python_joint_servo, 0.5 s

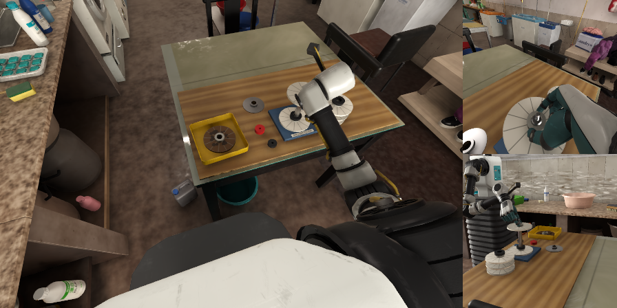R joints 11 37 107 7 -80 88, 511 -462 185, 47 16 -87, 33 -94 0, 21, tips 17 20 124, 15 67 125, 6 45 63, -10 43 56, -22 41 51. Torso joints 365. Base. Camera 69 -26 670, 48 -16 -86, -31 -95 1
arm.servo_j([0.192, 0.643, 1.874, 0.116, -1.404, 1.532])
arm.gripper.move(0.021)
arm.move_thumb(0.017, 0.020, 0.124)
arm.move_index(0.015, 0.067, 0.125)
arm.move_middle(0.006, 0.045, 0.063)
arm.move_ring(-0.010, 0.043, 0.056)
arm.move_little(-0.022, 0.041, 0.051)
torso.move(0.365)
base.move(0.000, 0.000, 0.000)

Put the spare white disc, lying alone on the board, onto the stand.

arm.servo_j([0.120, 0.534, 1.713, -0.002, -1.183, 1.535])
arm.gripper.move(0.005)
arm.move_thumb(0.018, 0.032, 0.122)
arm.move_index(0.016, 0.056, 0.123)
arm.move_middle(0.006, 0.044, 0.063)
arm.move_little(-0.021, 0.041, 0.051)
